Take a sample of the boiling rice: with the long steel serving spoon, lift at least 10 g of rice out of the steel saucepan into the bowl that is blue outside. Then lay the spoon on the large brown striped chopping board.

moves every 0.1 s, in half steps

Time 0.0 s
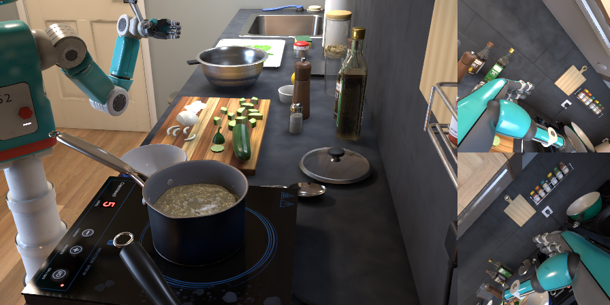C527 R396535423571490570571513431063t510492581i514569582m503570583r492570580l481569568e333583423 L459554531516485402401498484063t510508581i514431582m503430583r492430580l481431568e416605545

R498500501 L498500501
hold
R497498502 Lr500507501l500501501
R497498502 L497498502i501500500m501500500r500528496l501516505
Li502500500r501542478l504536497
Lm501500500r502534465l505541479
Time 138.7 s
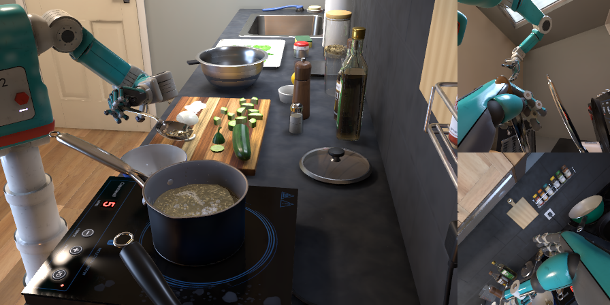C527 R396526423571490570571513431063t510492581i514569582m503570583r492570580l481569568e327570423 L442583460495535406582556516000t510448572i512478577m501487570r493471537l485472534e433591538

L464520595504508502500
L465530592504506502500
L464538590504504502500
L464542590505504504500e430486547
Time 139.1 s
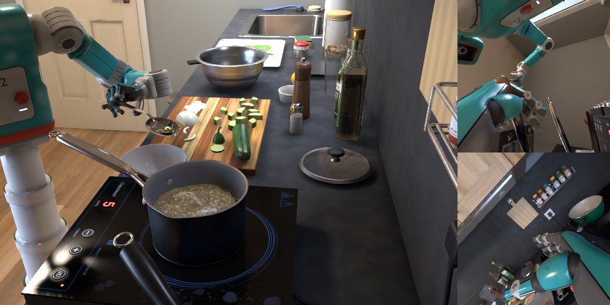C527 R396526423571490570571513431063t510492581i514569582m503570583r492570580l481569568e327570423 L434589480490537408581557514000t510448572i512478577m501487570r493471537l485472534e419590552

L464542590505504504500t506489490i495509493e434480542
L464540590505504504500e439478535
L464534587508504505500
L470514570516504514500i494510492e456480520
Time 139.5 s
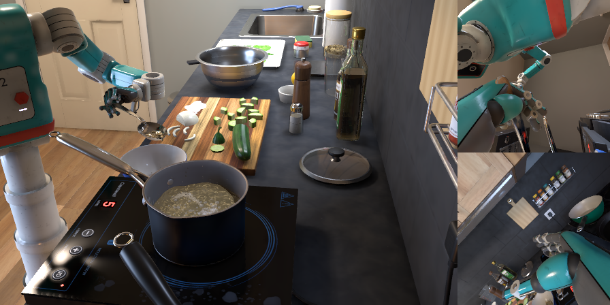C527 R396526423571490570571513431063t510492581i514569582m503570583r492570580l481569568e327570423 L427597500486541410580559515000t510448572i512477578m501487570r493471537l485472534e405585560

L476488550526502524500e472480515
L487458522537498534500e488482512
L501434497547496542500e511488507
L513424476551494549500e540496501
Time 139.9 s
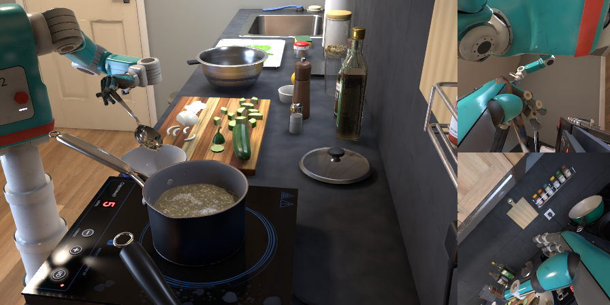C527 R396526423571489570571513431063t510492581i514569582m503570583r492570580l481569568e328570423 L424590506475559423564570533000t510448572i512477578m501487570r493471537l485472534e403581563

L520422460550490551500e564500494
L529426445550486551500e586496487
L538432432550482551500e604484479
L545442424546478549500e609464475
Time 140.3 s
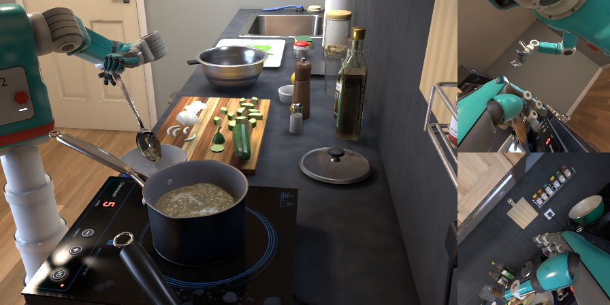C527 R396526423571490570571513431063t510492581i514569582m503570583r492570580l481569568e327570423 L430575494456571446532569565000t510448572i512477578m501487570r493471537l485472534e420579560

L547452420544474546500
L546464425537474538500
L540476436530476531500
L528486457521482520500
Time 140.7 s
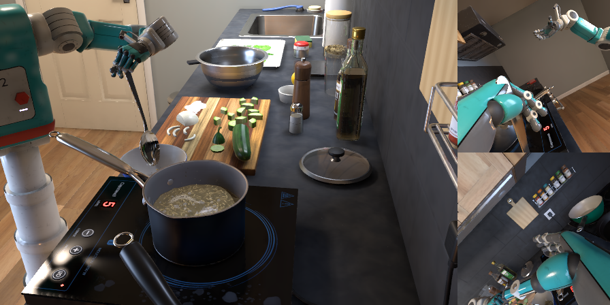C527 R396526423571490570571513431063t510492581i514569582m503570583r492570580l481569568e327570423 L440566478443571458501552586000t510448572i512478578m501487570r493471537l485472534e440567554

L514494477511490510500
hold
L498500501500498500500
hold
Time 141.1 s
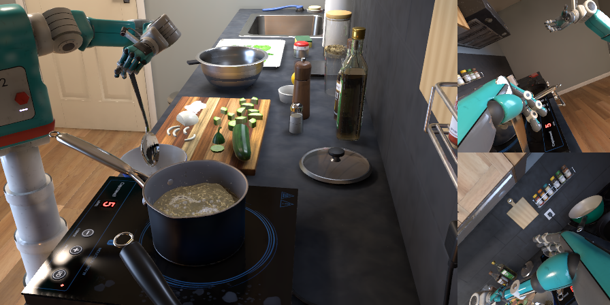C527 R396526423571490570571513431063t510492581i514569582m503570583r492570580l481569568e327570423 L442566475442570458494547588000t510448572i512478578m501487570r493471537l485472534e442564552

L498498501
L498498501
hold
hold
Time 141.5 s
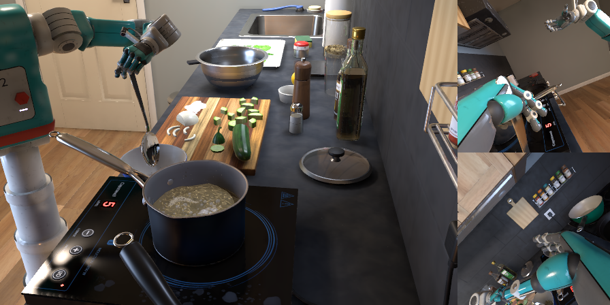C527 R396526423571490570571513431063t510492581i514569582m503570583r492570580l481569568e327570423 L442566475442570458494547588000t510448572i512478578m501487570r493471537l485472534e442564552

hold
hold
hold
hold
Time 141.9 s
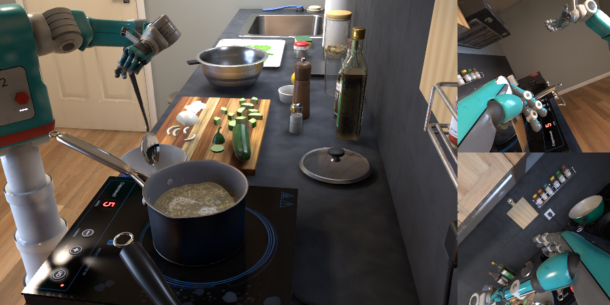C527 R396526423571490570571513431063t510492581i514569582m503570583r492570580l481569568e327570423 L442566475442570458494547588000t510448572i512478577m501487570r493471537l485472534e442564552

hold
hold
hold
Li495509493
